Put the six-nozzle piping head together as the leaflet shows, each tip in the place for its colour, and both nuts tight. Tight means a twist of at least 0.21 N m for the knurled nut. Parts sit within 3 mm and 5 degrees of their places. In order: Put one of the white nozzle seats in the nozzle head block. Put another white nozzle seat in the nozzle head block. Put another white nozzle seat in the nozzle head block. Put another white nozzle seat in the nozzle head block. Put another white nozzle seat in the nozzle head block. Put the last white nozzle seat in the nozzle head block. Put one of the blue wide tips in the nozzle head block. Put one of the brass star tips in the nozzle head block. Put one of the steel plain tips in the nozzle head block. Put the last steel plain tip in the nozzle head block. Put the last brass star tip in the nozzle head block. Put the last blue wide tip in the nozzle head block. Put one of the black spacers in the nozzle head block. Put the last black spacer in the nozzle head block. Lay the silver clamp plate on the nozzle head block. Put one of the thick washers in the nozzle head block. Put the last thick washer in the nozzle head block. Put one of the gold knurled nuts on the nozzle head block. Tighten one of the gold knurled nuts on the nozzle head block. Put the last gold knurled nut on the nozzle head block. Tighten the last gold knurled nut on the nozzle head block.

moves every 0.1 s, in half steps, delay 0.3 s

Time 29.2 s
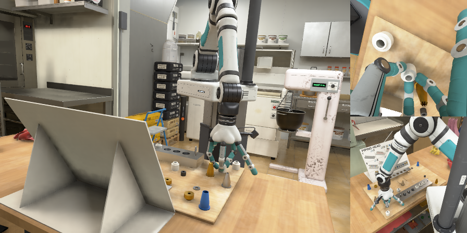C511 R550580451500600500419500442023t500481647i605466636m512516646r489516647l394465635e546432508

R441442539500474500500i493502504l504501502
R438450541500472500500i493502504l505502503
R435458543501470502500l505502503
R432474546501470502500
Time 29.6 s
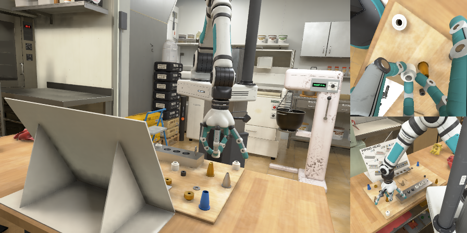C511 R542567456500600500426500432023t500481647i596469641m512516646r489515647l401468640e542423517

R432494546500470500500
R445528536500476500500l503501501
R462554526501482502500
R481556514
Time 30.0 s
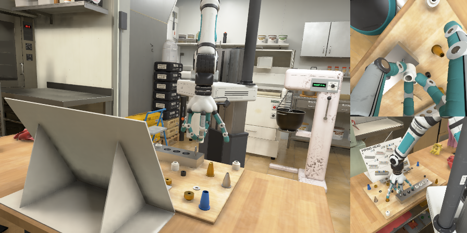C511 R527558465500600500443500418023t500481647i590471645m511516646r489515647l407470643e535415527

R495542506l502500501
R501522504
hold
hold
